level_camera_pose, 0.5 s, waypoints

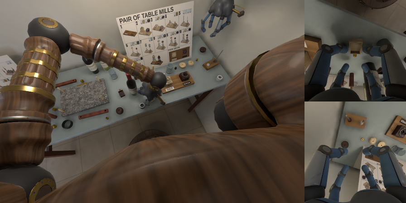R 399 518 738, 0 100 0, -100 0 6, 70, tips 0 -45 179, 45 0 179, 0 45 178, -44 0 179. L -32 724 358, -21 95 22, -12 20 -97, 70, tips 0 45 179, 45 0 179, 0 -45 179, -45 0 179. Base. Camera 1616, 0 92 38, 100 0 0
R600630434500600500400500506070t500500500i500500500m500500500r500500500 L492681339479595522488520403070t500500500i500500500m500500500r500500500 B500500500

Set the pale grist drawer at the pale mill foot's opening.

Rt500501500i500500499m500501500 L492682339479595522488520403068t500497500i498500500m500503500r503500500
